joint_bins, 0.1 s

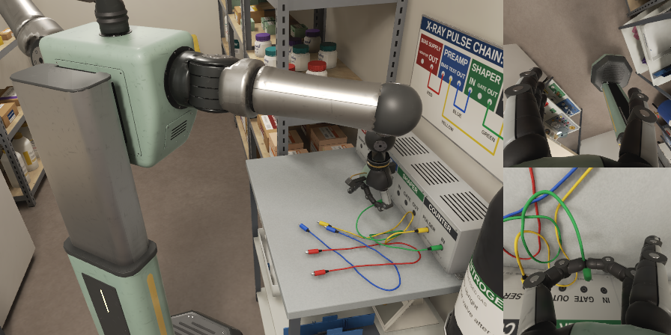R joints 78 87 -103 103 -60 -9 53, 399 -531 70, 10 -3 -99, 62 78 4, 1, tips 0 -12 129, 23 89 140, 0 6 130, -23 86 142. L joints -12 123 19 134 -69 26 -123, 372 356 327, 0 0 -100, 0 -100 0, 126, tips 0 76 145, 23 -74 147, 0 -74 147, -23 -74 147. Torso joints 803. Camera -592 -688 819, 73 42 -54, 47 -88 -4

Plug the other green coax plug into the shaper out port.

125 127 127 120 132 130 135 0 128 128 128 128 128 128 128 128 128 128 128 128 127 128 128 128 128 128 128 255 128 128 128 128 128 128 128 128 128 128 128 128 128
